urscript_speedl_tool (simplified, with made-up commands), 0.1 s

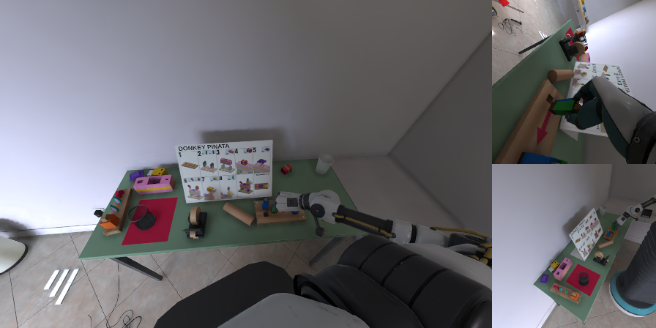R 140 659 372, -18 86 48, -98 -16 -7, 9, tips 15 29 124, 16 62 125, 7 45 62, -10 43 56, -22 42 51. Base. Head -25 46. Camera 769, 0 72 69, 100 0 0

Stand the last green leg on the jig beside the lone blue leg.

speedl(in_tool([0.012, 0.072, 0.039, -0.04, -0.06, -0.05]), a=5)
rq_move(255)
set_thumb([0.000, 0.000, 0.000])
set_index([0.000, 0.000, 0.000])
set_middle([0.000, 0.000, 0.000])
set_ring([0.000, 0.000, 0.000])
set_little([0.000, 0.000, 0.000])
set_base([0.000, 0.000, 0.00])
set_head([0.00, 0.00])
